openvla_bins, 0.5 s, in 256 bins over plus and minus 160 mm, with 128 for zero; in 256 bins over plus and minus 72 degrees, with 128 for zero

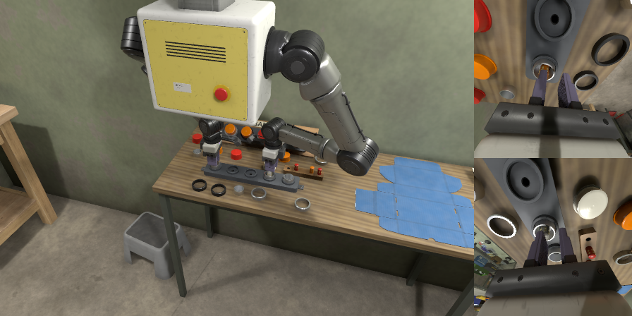R 138 32 1341, 1 80 60, 40 -55 73, 23. L -96 9 1372, 1 79 61, -24 60 -77, 23. Base. Camera 914, -1 -79 -61

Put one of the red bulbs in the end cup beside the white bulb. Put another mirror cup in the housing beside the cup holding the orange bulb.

181 114 139 129 128 128 80 176 168 90 127 128 128 148 128 128 128
